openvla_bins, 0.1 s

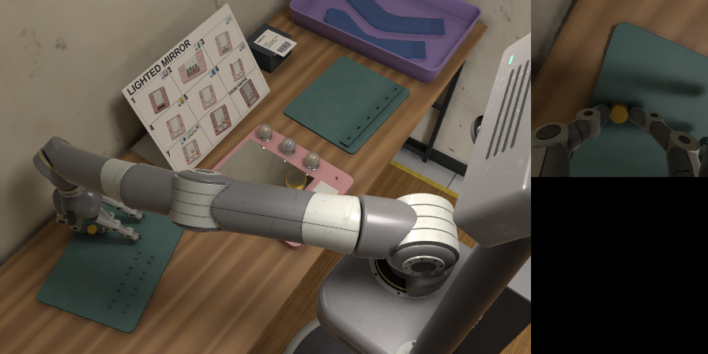R -441 126 1433, 0 58 81, 100 2 -1, 23, tips 0 -25 176, 30 120 161, 0 22 178, -30 119 162. Base. Camera 1270, 0 -58 -81

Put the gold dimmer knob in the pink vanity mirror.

128 127 126 128 128 128 14 128 128 128 128 125 130 128 128 128 128 126 130 128 128 128
